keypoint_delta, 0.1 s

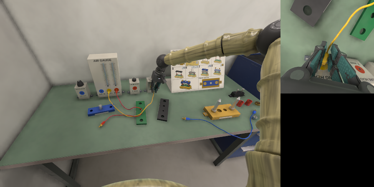R 104 549 707, -18 98 3, -98 -17 -14, 14. Base. Camera 622, 0 64 77, 100 0 0

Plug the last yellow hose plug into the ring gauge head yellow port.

R499501506486497499514501503 B500500500
